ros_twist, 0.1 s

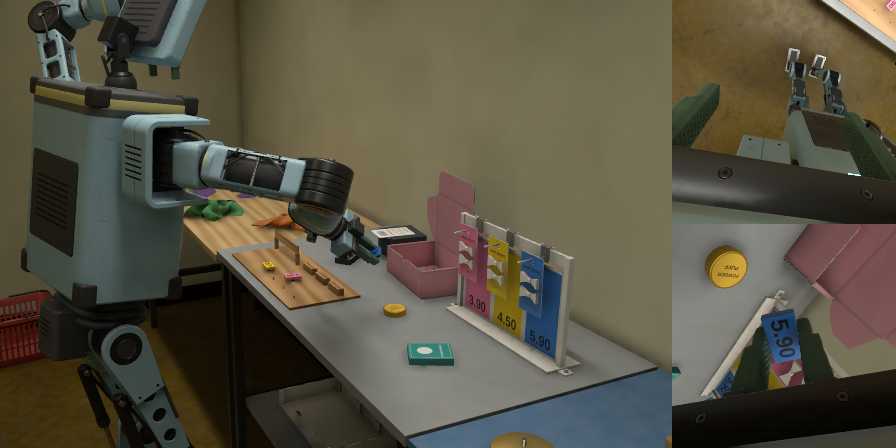R 464 -370 155, 74 -23 -62, 62 60 51, 25. L 270 247 557, 0 0 -100, 0 -100 0, 110. Base. Camera -748 -1607 747, 63 72 -28, 75 -66 0

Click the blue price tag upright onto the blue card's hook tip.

right_twist: {linear: {x: -0.003, y: -0.229, z: 0.048}, angular: {x: 0.29, y: -0.54, z: -0.30}}
right_gripper: {position: 0.000}
left_twist: {linear: {x: 0.000, y: 0.000, z: 0.000}, angular: {x: 0.00, y: 0.00, z: 0.00}}
left_gripper: {position: 0.110}
cmd_vel: {linear: {x: 0.000, y: 0.000}, angular: {z: 0.00}}
